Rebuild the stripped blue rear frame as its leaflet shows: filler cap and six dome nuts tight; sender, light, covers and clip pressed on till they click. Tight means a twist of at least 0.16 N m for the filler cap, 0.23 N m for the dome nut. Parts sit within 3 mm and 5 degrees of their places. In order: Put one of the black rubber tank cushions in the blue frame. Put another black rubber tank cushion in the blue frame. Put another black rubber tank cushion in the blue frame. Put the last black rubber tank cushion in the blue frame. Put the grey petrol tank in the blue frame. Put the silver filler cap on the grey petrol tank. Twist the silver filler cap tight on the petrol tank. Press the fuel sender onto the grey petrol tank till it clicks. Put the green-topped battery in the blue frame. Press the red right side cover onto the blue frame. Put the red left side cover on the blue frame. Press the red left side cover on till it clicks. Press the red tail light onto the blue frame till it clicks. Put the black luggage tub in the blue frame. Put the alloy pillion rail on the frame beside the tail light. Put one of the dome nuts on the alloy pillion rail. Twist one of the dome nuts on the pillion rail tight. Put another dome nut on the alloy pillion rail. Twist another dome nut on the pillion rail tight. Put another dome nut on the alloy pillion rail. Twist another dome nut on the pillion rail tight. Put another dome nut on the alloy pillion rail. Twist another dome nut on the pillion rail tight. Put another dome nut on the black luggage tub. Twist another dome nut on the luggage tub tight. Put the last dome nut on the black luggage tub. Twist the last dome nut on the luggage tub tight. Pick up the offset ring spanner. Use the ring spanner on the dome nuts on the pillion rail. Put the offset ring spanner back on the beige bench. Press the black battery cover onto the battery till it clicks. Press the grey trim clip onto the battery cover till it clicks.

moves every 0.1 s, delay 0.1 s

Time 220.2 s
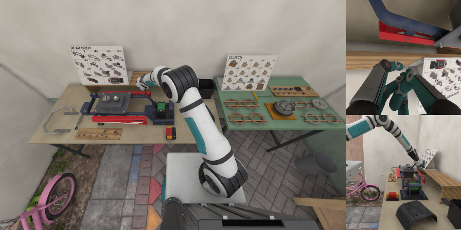C557 R437666435466570564433435535012t500486645i479507586m508511646r491512647l515506610e506566324 E500557

R485496500488513492500
R486497499484508496500
R490498500482504501500
R491498500481499506500
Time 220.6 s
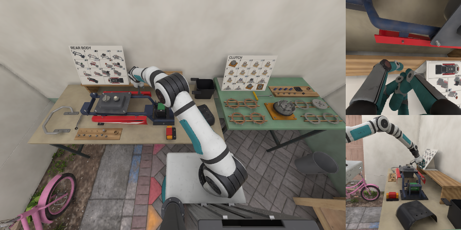C557 R431666435482584552435450557012t500486645i479507586m508511646r491512647l515506610e500574325 E500557

R491498500480494510500
R490498501483493511500
R487498500490501504500
R485498499496508496500
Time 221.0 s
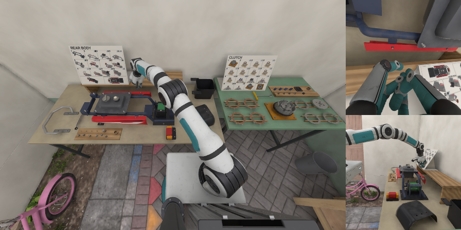C557 R425666435470591527438459567012t500486645i479507586m508511646r491512647l515506610e499591333 E500557

R489498498500508495500
hold
R503498499
hold
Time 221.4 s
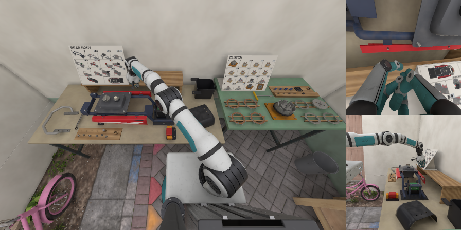C557 R422666435476593529441462571012t500486645i479507586m508511646r491512647l515506610e497598333 E500557

hold
hold
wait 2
R502499498
hold
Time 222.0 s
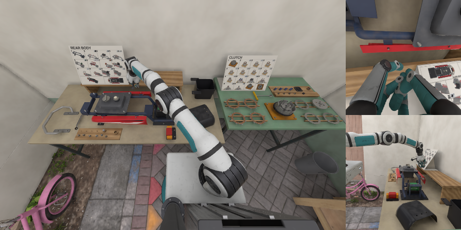C557 R422666435476593529441462571012t500486645i479507586m508511646r491512647l515506610e497598333 E500557

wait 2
Rt500502499i501500504m501501501l504499494
Rt500511498i500501523m502503504r500501502l501499508
Rt500525493i512498547m503504506r500503504l487498530
Rt500532489i533493560m505507507r497508507l468494539
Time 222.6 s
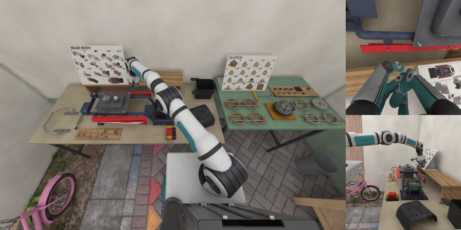C557 R422666435476593529441462571008t500498643i476509605m510514650r491514649l511503626e497597333 E500557

Rt500526488i543489548m502503504r499505505l467496528
Rt500528482i536487531l468493520
Rt500526484i530487520m501502501r500498500l474495515
Rt500518490i515491510r499501500l469492515
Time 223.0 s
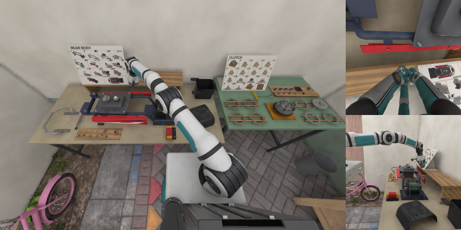C557 R422666435476593529441462571017t500497649i500519640m513519655r489520655l508506639e497597333 E500557

Rt500513493i516483506m497498494r500499495l471490510
Rt500509495i518480494m497496477r500497479l471487495
Rt500502499i522476477m500500461r498499462l471486477
Rt500501499i520481475m501505463r493505462l474487475
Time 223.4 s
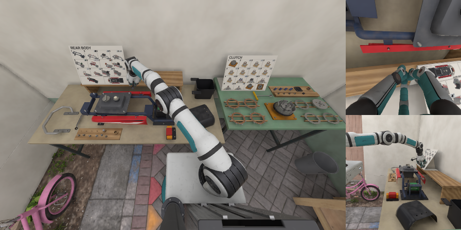C557 R422666435476593529441462571012t500497649i506511632m514516643r491515641l495503633e497597333 E500557

Rt500501500i518489482m501504473l484490483
Rt500499500i509494492m503504492l492495494
Ri504496496m502503497r498503497l495497497
Rt500499500m501502498l498499497
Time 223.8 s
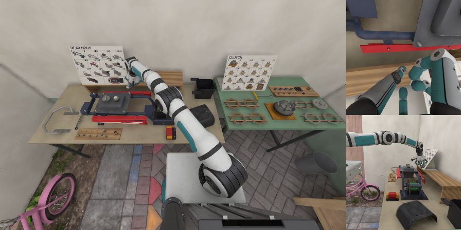C557 R422666435476593529441462571019t500499648i525494609m515521611r484521609l475491611e497597333 E500557

R502504498t500501499i501499499
R502514497i500499500
R502524497
R502528497i499499500l500501500
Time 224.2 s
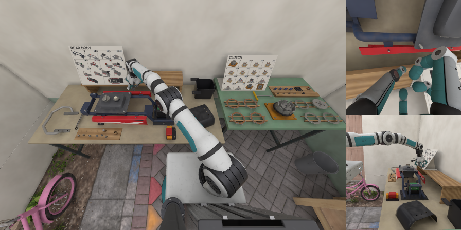C557 R423672435476593529441462571020t500500647i526492608m515522608r484522608l474491609e496599334 E500557

R501526498
R501521498
R502516498
R502511498
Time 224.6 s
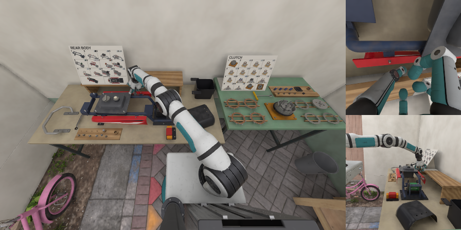C557 R423681434476593529441462571020t500500647i526492608m515522608r484522608l474492609e496602334 E500557

R502507499
hold
R501499499
R501498498
